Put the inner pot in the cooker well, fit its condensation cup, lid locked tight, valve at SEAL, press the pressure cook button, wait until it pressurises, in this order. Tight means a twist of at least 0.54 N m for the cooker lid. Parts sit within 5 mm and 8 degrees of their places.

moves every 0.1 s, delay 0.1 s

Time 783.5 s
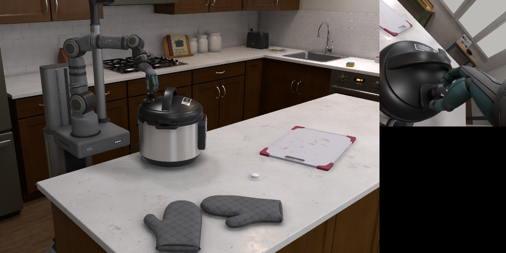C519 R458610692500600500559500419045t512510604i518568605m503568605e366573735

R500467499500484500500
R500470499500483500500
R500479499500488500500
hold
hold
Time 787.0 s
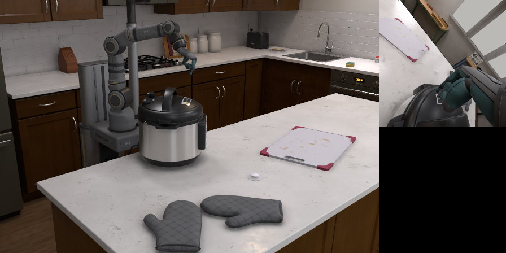C519 R503598711499600500574500433000t518537568i514540605m505537562e409573753

hold
hold
hold
hold
hold
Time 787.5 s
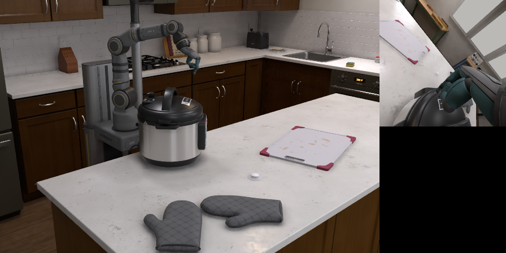C519 R505597712500600500574500433000t518537568i514540605m505537562e414573755

hold
hold
R501499487500507502500
R504499476499513504500
R506503465499519505500
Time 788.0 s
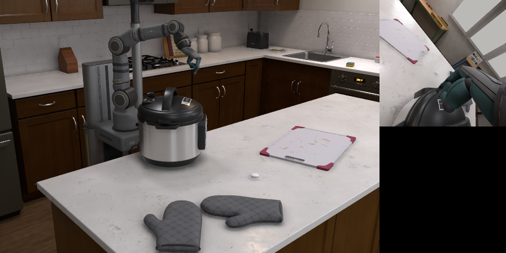C519 R506597711499600500572501430000t518537568i514540605m505537562e415573755

R507507462498521506500
R506509461498522506500
R506510460498522506500
R506510460498522505500
R506511461498522506500
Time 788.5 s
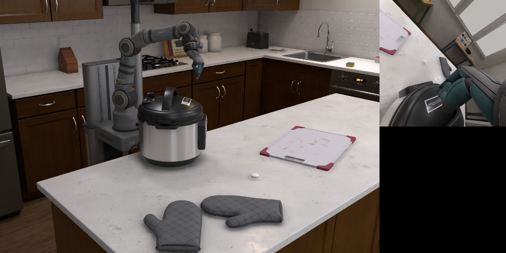C519 R509600695490599500546504412000t518537568i514540605m505537562e429574749

R510514464498521506500
R515519469498518506500
R526528478499512507500
R535536486499506508500
R541544493500502508500
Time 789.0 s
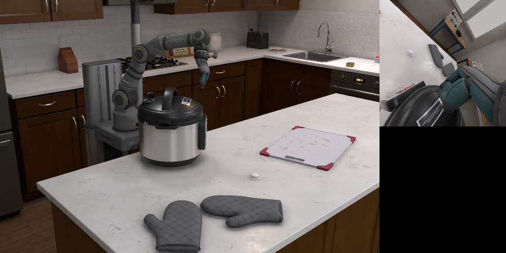C519 R515608682480598501521506402000t518537568i514540605m505537562e446581740

R541549496500500508500
R533555498501499511500
R523560498501499514500
R514564499501500515500
R507565499500500515500
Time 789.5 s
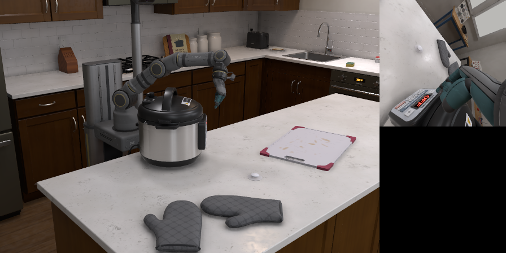C519 R529631681464593502519510402000t518537568i514540605m505537562e466597735

R500566499500500514500
R495562499501499513500
R494544500501500509500
R496522500
hold
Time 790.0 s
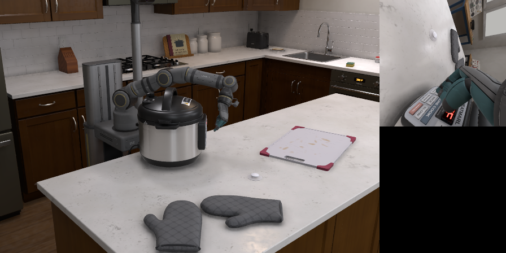C519 R529656681447585503517514402000t518537568i514540605m505537562e473608734

hold
hold
hold
hold
R499498499
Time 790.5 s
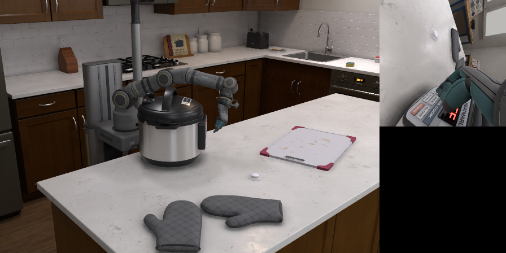C519 R529656681447585503517514402000t518537568i514540605m505537562e474609734

hold
R499498499
hold
hold
R492500500
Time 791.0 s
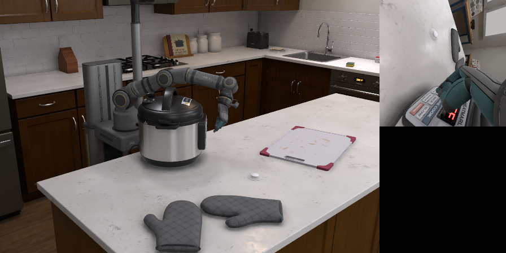C519 R529656681447585503517514402000t518537568i514540605m505537562e474609734

R485501500
R481501500
R483501499
R487500499
R490500500
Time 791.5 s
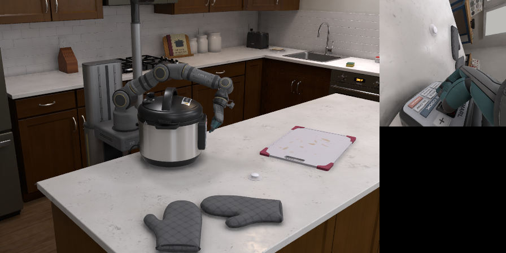C519 R523657681447585503517514402000t518537568i514540605m505537562e470602735

R491500500
R492500500
hold
Ri500499500
R496499499500500500500
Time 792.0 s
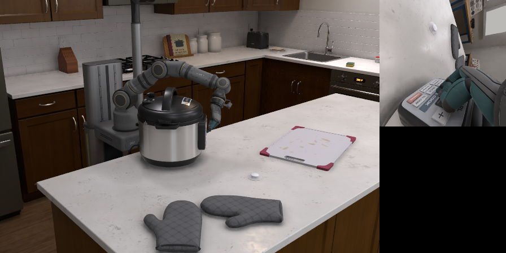C519 R521657681447585503517514402000t518537568i514540605m505537562e467598736

hold
hold
hold
R507499499
R517498499500500500500
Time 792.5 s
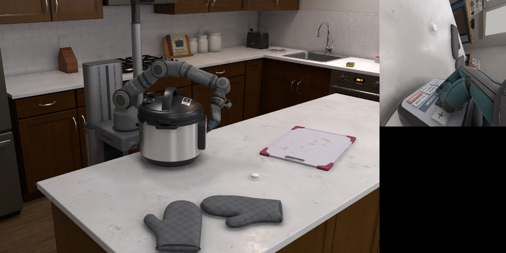C519 R521657681447585502518514402000t518537568i515540604m505537562e467598736

R524493498500500498500i500501500
R525485499500500496500
R521469498500500491500
R516454499499500487500i500501501
R510443499499500484500
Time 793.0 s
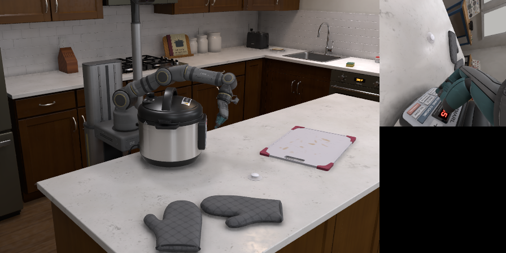C519 R530650681453588502518512402000t518537568i515538604m505537562e472606734

R506439499499500484500
R501438499499500484500
R499438499499500484500
R497438499499500484500
R496442500499500485500
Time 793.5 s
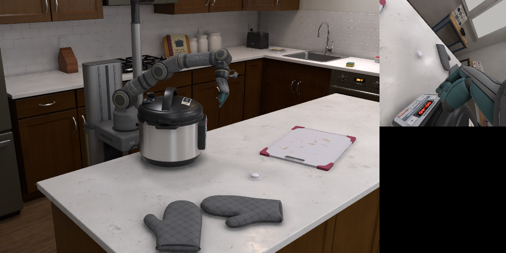C519 R533624680475597501520506402000t518537567i515540604m505537562e468600734

R497459499500500490500
R498479499500500495500
hold
hold
hold
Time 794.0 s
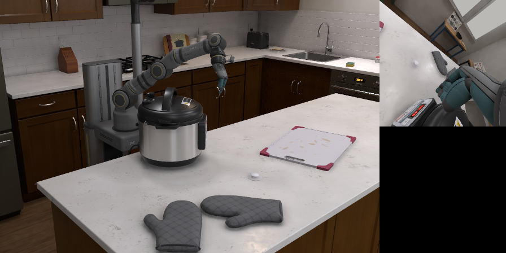C519 R533612680486599501521504402000t518537567i515540604m505537562e467599733

Ri500501500
Rt500501506i499508502m500500503
Rt498493524i499524504m499504518
Rt496473536i501536503m498522536
Rt496457530i503541498m499544539
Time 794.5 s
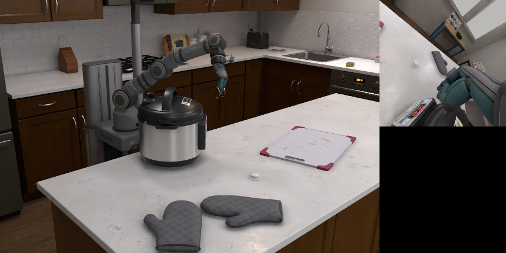C519 R533612680486599501521504402000t517536581i514553607m504537573e467599733

Rt497460515i501529496m499545525
Rt498474501i503516496m500532509
Rt499487498m500518500
hold
hold
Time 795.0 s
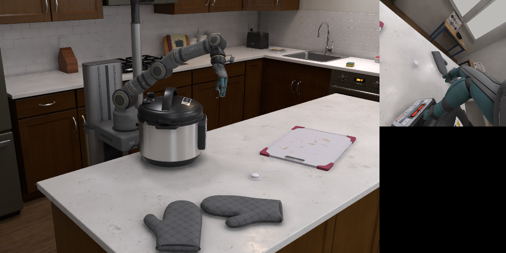C519 R533612680486599501521504402081t513491603i517587605m504587606e467599733

hold
hold
hold
hold
hold
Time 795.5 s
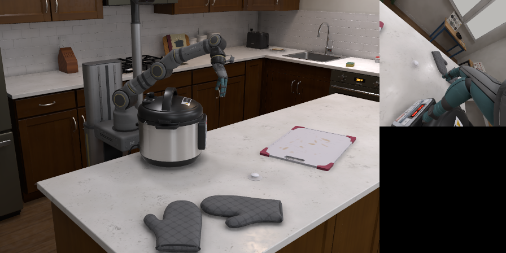C519 R533612680486599501521504402081t512489603i518587605m504589605e467599733

hold
hold
hold
hold
hold
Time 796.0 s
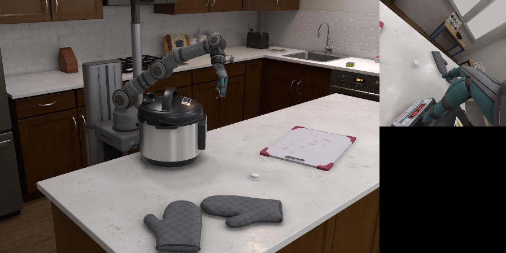C519 R533612680486599501521504402081t512489603i518587605m504589605e467599733

hold
hold
hold
hold
hold
